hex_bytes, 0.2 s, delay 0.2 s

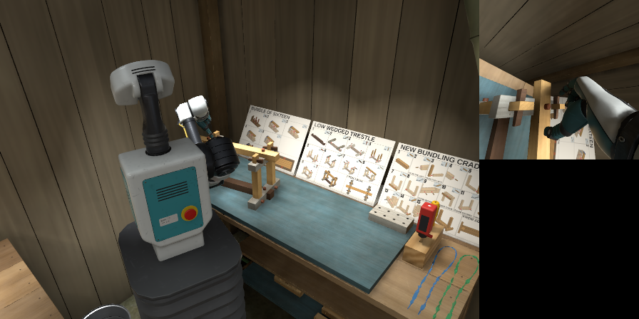R -197 660 1544, 34 91 24, -46 -5 88, 55, tips 16 -3 123, 15 89 125, 6 44 74, -10 40 66, -22 39 60. Base. Camera 960, -3 47 88, 100 7 0

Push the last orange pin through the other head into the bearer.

92A77D64180080080082780180C7FF800800800800800800800800800800800800800800800
